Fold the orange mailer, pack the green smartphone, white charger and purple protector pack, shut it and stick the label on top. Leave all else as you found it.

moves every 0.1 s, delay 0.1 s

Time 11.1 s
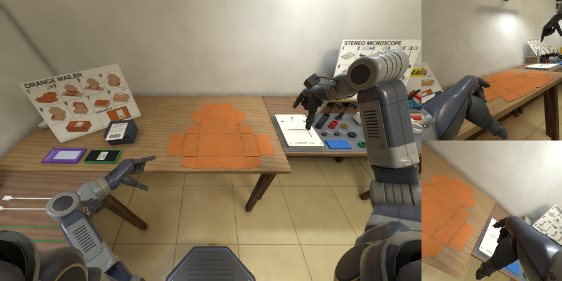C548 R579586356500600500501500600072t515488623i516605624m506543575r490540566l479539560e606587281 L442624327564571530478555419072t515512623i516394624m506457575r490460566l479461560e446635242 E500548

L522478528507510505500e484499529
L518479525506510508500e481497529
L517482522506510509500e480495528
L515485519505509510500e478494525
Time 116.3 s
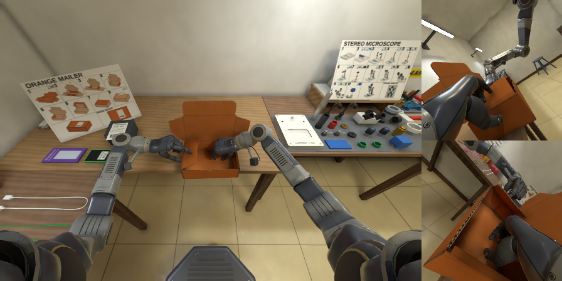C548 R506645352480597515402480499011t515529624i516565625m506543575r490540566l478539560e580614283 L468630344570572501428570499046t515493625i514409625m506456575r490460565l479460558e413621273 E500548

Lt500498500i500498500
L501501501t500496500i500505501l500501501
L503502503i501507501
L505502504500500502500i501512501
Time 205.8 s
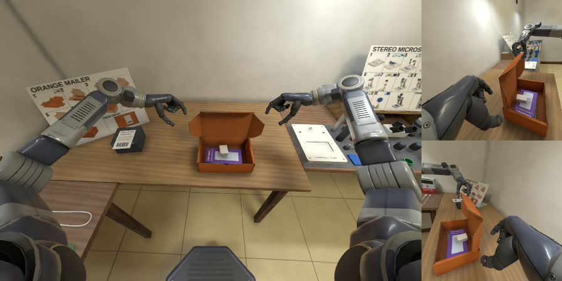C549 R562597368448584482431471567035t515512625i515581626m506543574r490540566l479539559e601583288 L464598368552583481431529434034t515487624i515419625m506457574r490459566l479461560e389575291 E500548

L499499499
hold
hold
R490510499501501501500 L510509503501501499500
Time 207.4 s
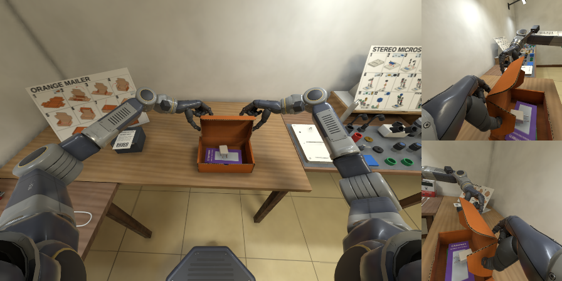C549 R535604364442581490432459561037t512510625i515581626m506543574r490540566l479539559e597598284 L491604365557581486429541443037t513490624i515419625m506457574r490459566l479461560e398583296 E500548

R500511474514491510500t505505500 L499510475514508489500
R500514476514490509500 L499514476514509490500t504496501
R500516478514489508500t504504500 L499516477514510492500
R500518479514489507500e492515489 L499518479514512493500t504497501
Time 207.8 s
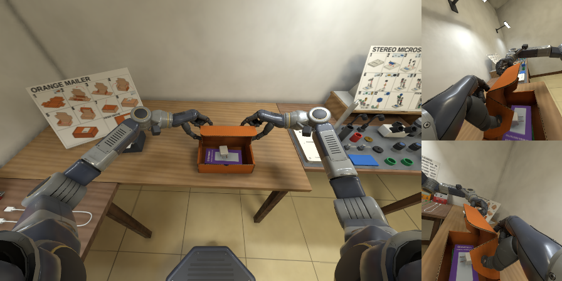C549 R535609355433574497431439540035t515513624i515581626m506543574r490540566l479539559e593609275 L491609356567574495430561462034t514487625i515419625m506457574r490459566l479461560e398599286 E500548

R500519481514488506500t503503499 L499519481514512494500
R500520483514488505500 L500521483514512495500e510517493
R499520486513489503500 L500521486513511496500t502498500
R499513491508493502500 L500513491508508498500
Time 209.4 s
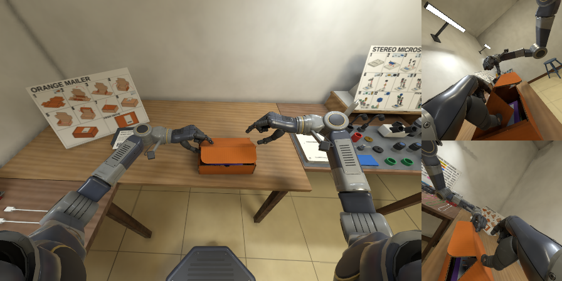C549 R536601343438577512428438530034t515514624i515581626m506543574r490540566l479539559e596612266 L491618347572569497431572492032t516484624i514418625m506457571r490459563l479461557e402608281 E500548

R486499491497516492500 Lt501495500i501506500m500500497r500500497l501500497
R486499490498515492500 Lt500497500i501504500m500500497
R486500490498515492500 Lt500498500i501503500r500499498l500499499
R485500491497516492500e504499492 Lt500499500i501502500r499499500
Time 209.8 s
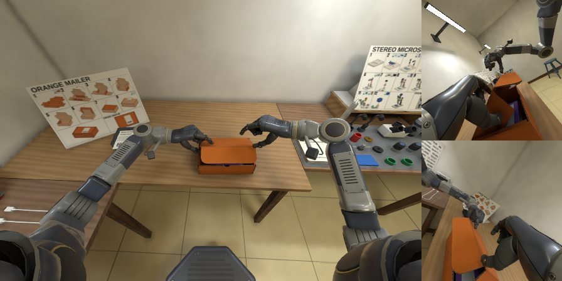C549 R531601341450584520429447547034t515514624i515581626m506543574r490540566l479539559e595615260 L491618347572569497431572492032t516484625i514418626m506457568r490459561l479461555e403608281 E500548

R485500491497516492500 Lm500500501
R485500491497515492500 Lm500500502r500500502l500500501
R486500492497516492500 Lt500499500i500502500m500500503l500500502
R486501492497516492500 Lr500501502
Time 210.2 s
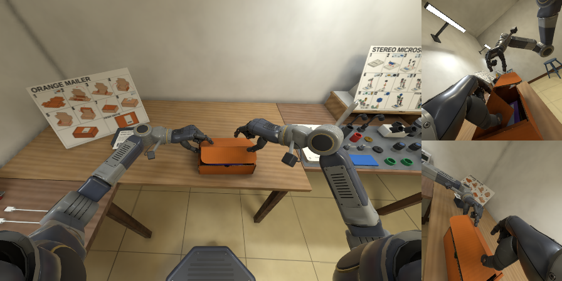C549 R525602338467591526437458566034t515514624i515581626m506543574r490540566l479539559e597613260 L491619347572569497431572492033t516485625i515418625m506457570r490459562l478460556e403608281 E500548

R485502493498515491500 Lm500500502
R483504495498515491500 Li501501500r500500501
R477508497499516491500 L501500499r500500501l501500501
R473511498499515491500 Lm500500501
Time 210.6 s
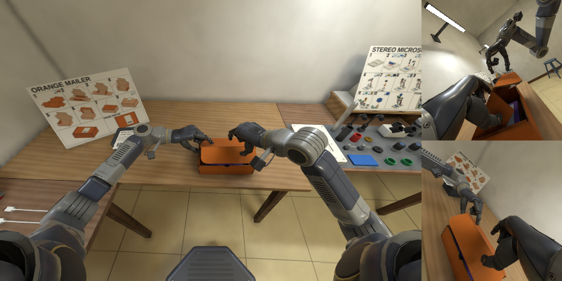C549 R516605336488595529451469582034t515514624i515581626m506543574r490540566l479539559e594611272 L491619347572569497431572492033t516485625i515417625m506457572r490459564l479460558e403608282 E500548

R474512500498514491500t500499500e477489542 Li500503500
R479513502496512492500e476487539 L498498500t500498500i500504500m500500499
R488511504491507495500 L486487508t500497500i500505500r500500499l500500499
R496508503486502498500 L475476518501500501500i501504500m500500498
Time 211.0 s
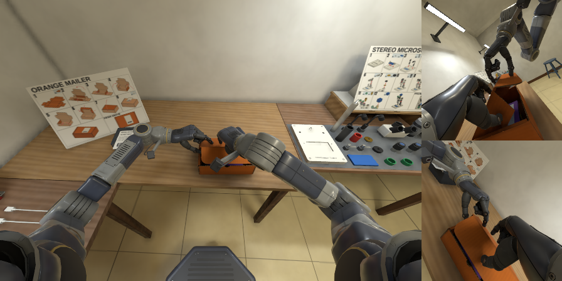C549 R509610337501598522460480590035t515513624i515581626m506543574r490540566l479539559e585606287 L488616349572569497431572492031t516485625i515420625m506457571r490460564l479460558e402607282 E500548

R500504502490500500500 L482480526504501505500t499503500i500499500m500500503r500500502l500500501
R500501500 L497492529507503508500r500500502e506472531
L508503529509504511500i500498500r500500502e512472533
L512510528511504514500r500500501l500501501
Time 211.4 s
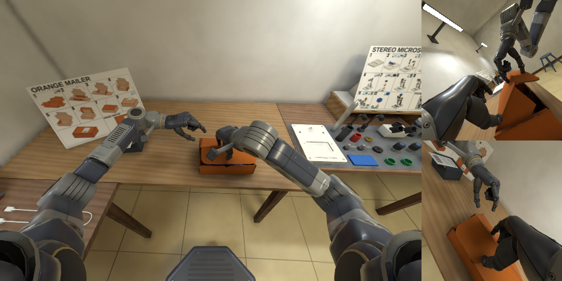C549 R509610337501599513460488591035t515512624i515581626m506543574r490540566l479539559e583605290 L486613363562579502421562503034t515487625i515419625m506457574r490460565l479460559e404596294 E500548

Rt500501500 L514512527512504514500
L514512527512504514500
Ri500501500 L514513527512504514500
L514515525512504514500
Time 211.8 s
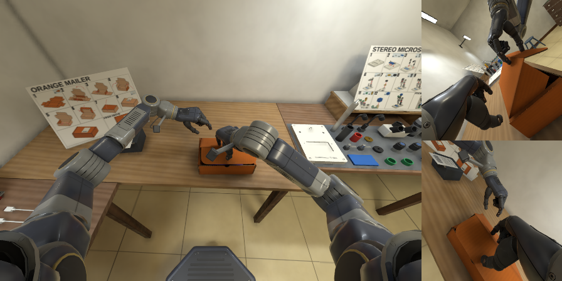C549 R509610337501599513460488591035t515512624i515581626m506543574r490540566l479539559e583605290 L491620375545588513411542518035t515488625i515419625m506457574r490460566l478461560e415587305 E500548

L518523515509502511500
L521531505506501506500e521502507
Rt499501500 L519531495503501503500
L515523490
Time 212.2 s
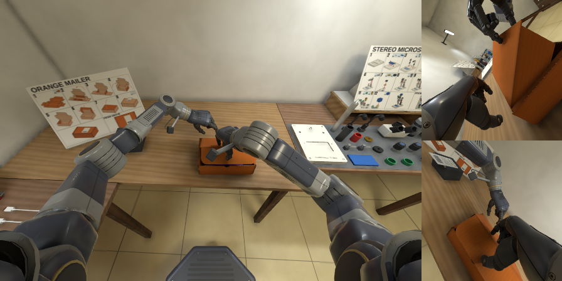C549 R509611337501599513460488591035t515513624i515581625m506543574r490540566l479539559e583605289 L499632377537591519408533523035t515488625i515419625m506457574r490460566l478461560e423587309 E500548

L508513491
Ri499499500
hold
L500499499
hold
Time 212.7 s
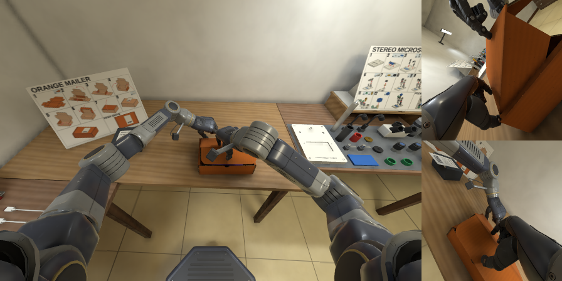C549 R509611337501599513460488591035t515513624i514581625m506543574r490540566l479539559e583605289 L500635376537591519408533523035t515488625i515419625m506457574r490460566l478461560e424589308 E500548

Ri501499500
R501500498504500500500 L500499498
R502501496511499500500 L501499495
R503501494516498500500 L501499495
R503501494518498500500
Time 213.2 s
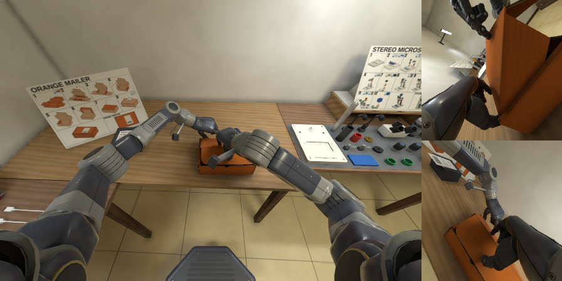C549 R510611336500595530459473587034t515513624i515580625m506543574r490540566l479539559e586609284 L501634375537591519408533523035t515488625i515419625m506457574r490460566l478461560e423590307 E500548

R503501495519499500500e510516470 L500499498
R502502497518500500500e510515469
R500503499518500500500i500501500
R500503500518500500500
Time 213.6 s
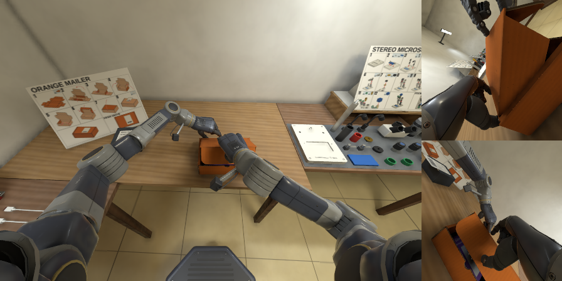C549 R510611336501585552458453578034t515513624i515580625m506543574r490540566l479539559e589615270 L501634375537591519408533523035t515488625i515420625m506457574r490460566l478461560e422590307 E500548

R500503500519499500500
R500503500519499501500t500501499
R500504502514500501500
R500505505508500500500
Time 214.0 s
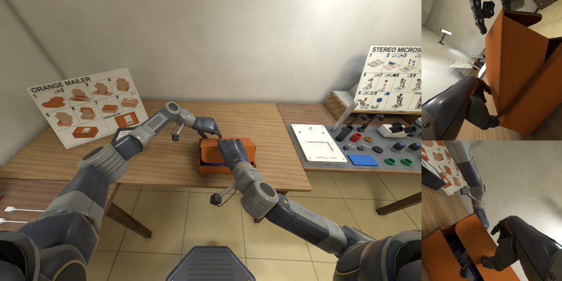C548 R510612337500570572458435563036t515511624i515581625m506543574r490540566l479539559e591619258 L501634375537591519408533523034t515488625i515420625m506457574r490460566l478461560e422590308 E500548

R500506509500500500500t500502500 Li501499500
R500507512492500500500
R500508513486500500500
R500508512484500500500t501502501
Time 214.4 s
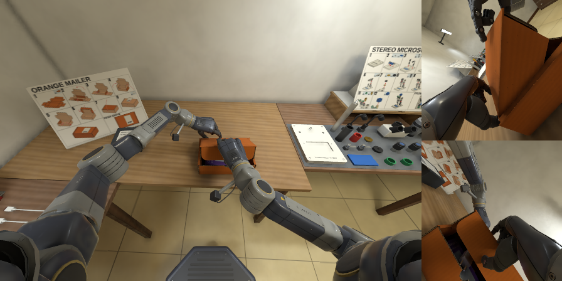C548 R510615342500578562458444571035t514512624i515581625m506543574r490540566l479539559e590618262 L501634375537591519408533523035t515488625i515419625m506457574r490460566l478461560e423590308 E500548

R500505509487500500500 Li500499500
hold
R501502502498500500500m500501503
Li501498500
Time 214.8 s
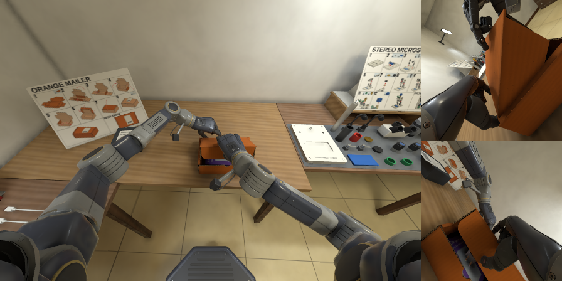C548 R510616343500584555458450576036t515511624i515581625m506543572r490540566l479539559e589617268 L500634375537591519408533522034t515488625i514420625m506457574r490460566l478461560e423590308 E500548

Rt501504500m500501504
hold
R500505502499500500500 Li502498500
R500511501497500500500m499501504
R500516500m499501505
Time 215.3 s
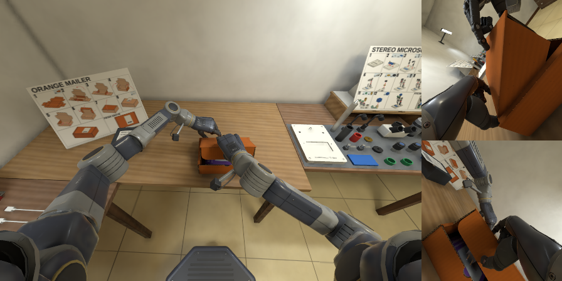C548 R510618342500585553458452577036t515511625i515581625m506543572r490540566l479539559e589617268 L500634376537591519408533522034t515488625i514420625m506457574r490460566l478461560e423590308 E500548

R501517497502501500500t501505500e502505487
R500515493505501500500t500507500m500501505e502506481
R500511489505500500500t499507500e502506480
R501507489500499502500 Li502498500
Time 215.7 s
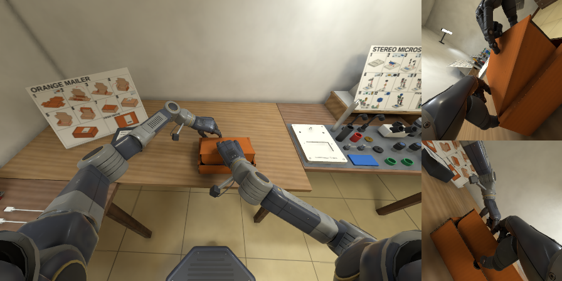C549 R510623339501582557458449575037t516511625i515582625m506545578r490540566l479539559e590619260 L501634375537591519408533522035t515488625i515419625m506457574r490460566l478461560e422589307 E500548

R503502491493498505500t499504500i500498500m500499498
R504499492488498507500t499506499i501492499m500499496r500500499
R505498493486497508500t499506499i501490499r500501498l500500498 Li500499501
R505500493487497507500t500505499m500499497r500500497 Li499500500
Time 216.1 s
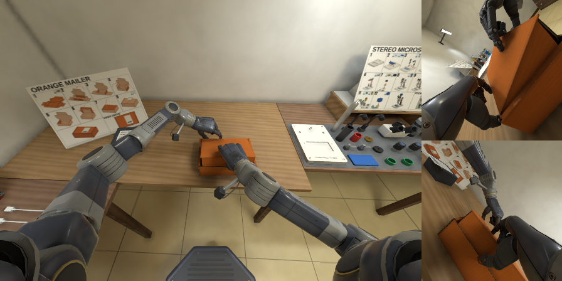C549 R511624336490589544460456581033t516515624i515581625m506544575r490540565l479539559e594616260 L501634375537591519408533523036t515488625i517417625m506457574r490460566l478461560e422590307 E500548

R504504494490498506500m500500497r500500497l500500497 Li498502500
R502508494493499503500i500493500m500500497r500500497
R501512495497500501500t500504500i500491500m500500497r500500497l501501498
R500514496i500493500m500500497r500501498l501501498
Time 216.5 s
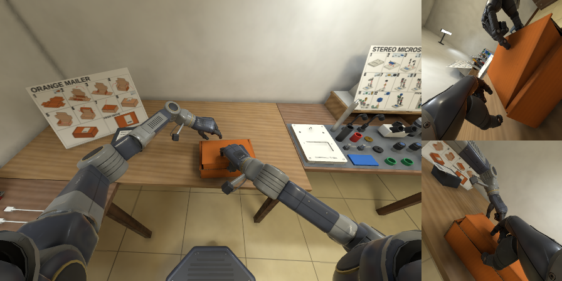C549 R512627333484593534461462584026t516520624i515577625m506544571r490540561l479540555e596614258 L501634375537591519408533523035t515488625i515419625m506457574r490460566l478461560e422589307 E500548

R500514496t499494500i500504500m500500503r500499503l500500502
R500511497t499492500i500507500
R500507499t499491500i500507500
Rt500497500i500504500m500500501r500500502l500500502
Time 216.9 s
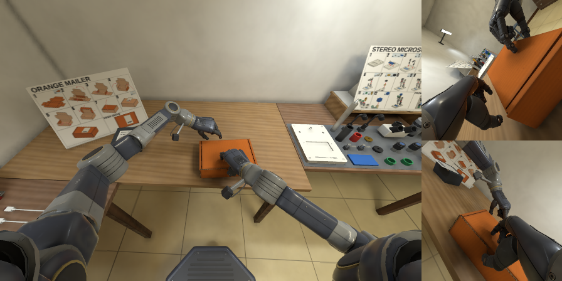C548 R512631333484593534461462584035t515513624i515582625m506544574r491539564l478540557e596616255 L501634375537591519408533523035t515488625i515419625m506457574r490460566l478461560e422590308 E500548

R499501500
hold
R500498500498499499500i501500501r499501501l500500501 L498488501
R502493500495498497500l500499501 L496467503
R503489500493497496500i500499500r500501501 L489460503500497499500t500492500i500508500e485483501
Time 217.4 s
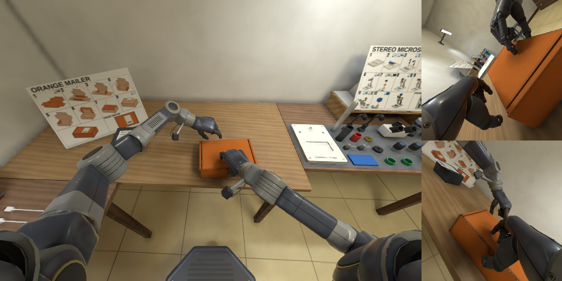C549 R512631333485593532460465585037t515512624i515583626m506544574r490540566l478540559e597614258 L500630376537591519408533523035t515488625i515419625m506457574r490460566l478461560e421587308 E500548

R502487499492497496500i500498500 L478469500500491497500t500498500i500503500
R502487498492497495500 L468482497500486496500t500488498i501512498m500500498r500500498l501499498
R501488499493497495500 L463492495500484495500t500496500i500505500m500499500r500500501l501500500
R503490500493497496500i500499500 L461497494500484494500t500496500r500500501e464513470
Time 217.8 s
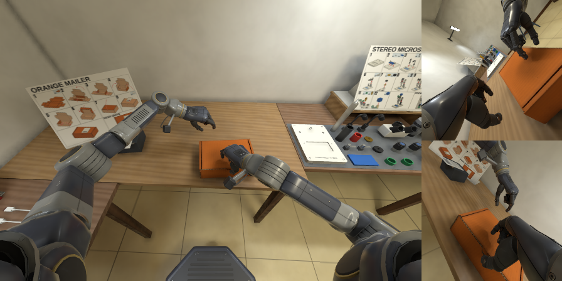C549 R514625332491598519454479586036t515512624i515582626m506544574r490540566l478539560e599607270 L487619376538589526408538506021t515479624i515429624m506457573r490460565l479461559e407588301 E500548

R504491500492497496500 L461497494500483494500m500500501r500500501l500500501
R507490501494496496500t500508501i500492500 L461497494500483495500t501487497i502513497m500500498r500500498l500499499
R511490502497495497500t500512501i500488500 L462498495500483495500t500498500i500501500m500500501r499500500l500499500
R515491503499493497500t500512500i500488499 L462498495501483494500m500500501r500500501e480513466
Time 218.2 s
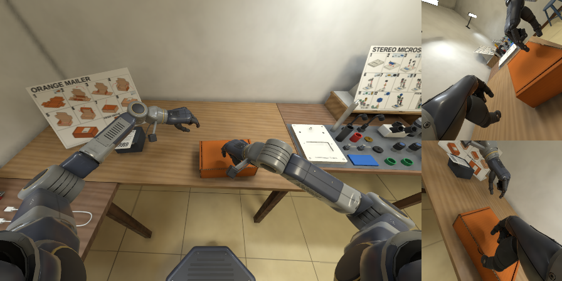C549 R517621333495599510448489584026t515518625i515575626m506544574r490540566l478539560e602600275 L470618374537586536413545482011t516472623i516436624m506456573r490460565l479460559e393594286 E500548

R518493505500492497500t500509500 L462498494501483495500r500500501l500501501e481510466
R520494506501492497500t500503500i500496500 L461498494500483495500e484508467
R521494506501491497500i500498500 L462497495500483495500e488508468
R521495506501491497500t501509498i501489498m500500499r500500498l501501498 L462498495500483495500e490507469
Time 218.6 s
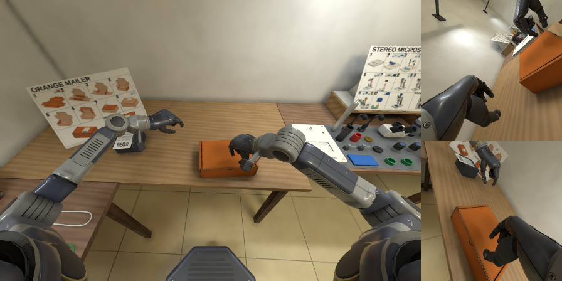C549 R524619335498599510438491578015t515526625i516568625m506544574r490540566l478539560e607594272 L455617373534583545423552463019t515477625i515430625m506456574r490460566l479461560e386598271 E500548

R520495506501491497500t500505499i500496499m501500500r500500499l501500500 L462498495500483495500e491506470
R520494506501492497500t499500500i499501500m500500501r499500500 L462498495500483495500e493505471
R520494506501492497500t500496501m500500501r500500501 L462497495500483495500e494503473
R520495506501491497500t500496501 L462497495500483495500e495502474
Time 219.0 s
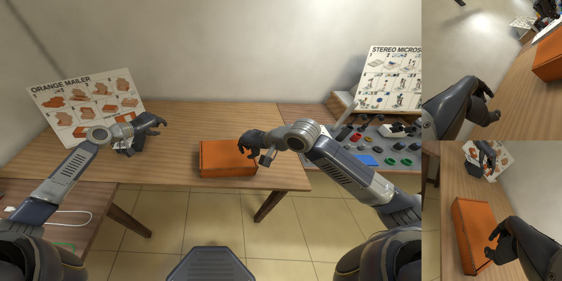C549 R535616338502599512427494568011t515529624i515565625m506544574r490540566l479539560e611590269 L436616372526580554442558443019t515477625i515430625m506456574r490460566l479461560e382600258 E500548

R521495506501491498500 L462498495500483494500e495499476
R521494505501492497500 L462498496501482494500e494496478
R520494505501492497500 L462498495501482495500
R520495506501491497500 L463497495500483495500
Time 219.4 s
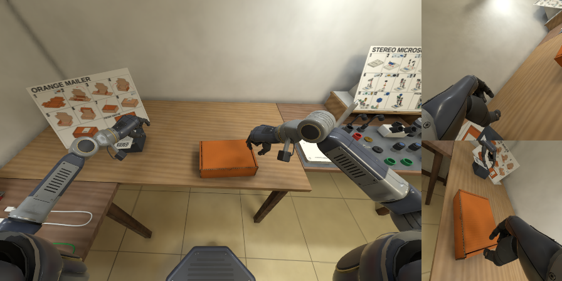C548 R544614341504599513418496558013t515527625i515566625m506544574r490540566l479539560e614587267 L418615370518578560464562431019t515477625i515430625m506456574r490460566l479461560e380599247 E500548

R521495506501491497500 L462497495500483495500
R520494506501492497500e504490500 L462497496500483495500
R520495506500492497500 L463497496500483495500
R516496504500493498500 L470498496500486496500
